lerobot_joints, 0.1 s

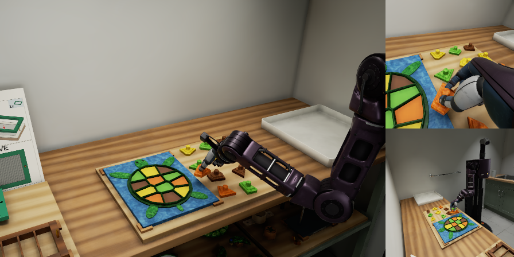R joints 4 -1 43 111 -36 -77 90, 326 -492 88, 46 -32 -83, -58 -81 -1, 4, tips 12 28 104, 13 53 105, 5 37 57, -8 35 51, -18 34 46. Torso joints 769. Base. Camera 684 374 679, -31 -84 -45, -94 33 4
{"j1.pos": 4.2, "j2.pos": -1.2, "j3.pos": 43.3, "j4.pos": 111.2, "j5.pos": -36.1, "j6.pos": -76.9, "j7.pos": 89.5, "grip.pos": 5, "thumb_x.pos": 12.3, "thumb_y.pos": 28.2, "thumb_z.pos": 104.3, "index_x.pos": 12.8, "index_y.pos": 52.5, "index_z.pos": 105.2, "middle_x.pos": 5.3, "middle_y.pos": 36.8, "middle_z.pos": 57.5, "ring_x.pos": -8.3, "ring_y.pos": 34.6, "ring_z.pos": 51.2, "little_x.pos": -18.0, "little_y.pos": 34.0, "little_z.pos": 46.4, "t1.pos": 768.8, "forward.pos": 0.0, "left.pos": 0.0, "turn_left.pos": 0.0}

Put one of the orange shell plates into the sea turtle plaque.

{"j1.pos": 11.8, "j2.pos": -1.4, "j3.pos": 42.1, "j4.pos": 103.1, "j5.pos": -47.3, "j6.pos": -79.5, "j7.pos": 98.5, "grip.pos": 0, "thumb_x.pos": 12.1, "thumb_y.pos": 32.2, "thumb_z.pos": 103.4, "index_x.pos": 13.2, "index_y.pos": 48.7, "index_z.pos": 104.3, "middle_x.pos": 5.2, "middle_y.pos": 36.7, "middle_z.pos": 58.1, "ring_x.pos": -8.3, "ring_y.pos": 34.7, "ring_z.pos": 51.0, "little_x.pos": -17.7, "little_y.pos": 34.1, "little_z.pos": 46.4, "t1.pos": 769.0, "forward.pos": 0.0, "left.pos": -0.1, "turn_left.pos": 0.0}
